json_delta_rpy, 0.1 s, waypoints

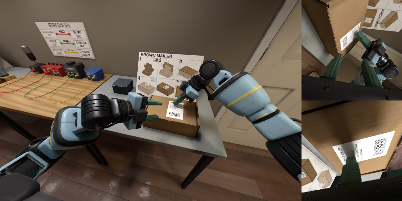R 639 -10 112, 0 51 -86, -100 1 1, 0. L 504 65 168, 63 -65 -43, 46 -13 88, 46. Base. Camera 227 21 444, 75 19 -63, 24 -97 0

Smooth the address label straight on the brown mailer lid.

{"right": {"position": {"x": -18.6, "y": -0.5, "z": 5.0}, "rotation": {"roll": -0.1, "pitch": -0.1, "yaw": -0.5}}, "left": {"position": {"x": -5.4, "y": 48.9, "z": 21.7}, "rotation": {"roll": 4.7, "pitch": 3.8, "yaw": -0.3}, "grip": 0.60}, "base": {"forward": -0.1, "left": -0.4, "turn_left": 0.0}}
